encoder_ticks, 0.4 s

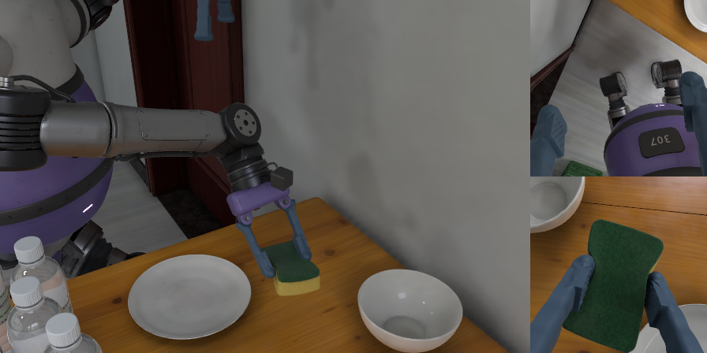R joints 99 28 -113 87 -120 77 -60, 637 -230 114, 49 -37 -79, -75 -64 -17, 44. L joints 132 15 -104 84 -50 94 -115, 443 45 380, 0 0 -100, 0 -100 0, 100. Torso joints 106. Camera 794 -877 654, -24 83 -51, 96 27 -1
3169,2361,760,3037,683,2925,1366,44,3554,2219,864,2999,1484,3113,737,100,106

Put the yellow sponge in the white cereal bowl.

3137,2311,767,2826,671,2719,1083,42,3554,2219,864,2998,1484,3113,737,100,106
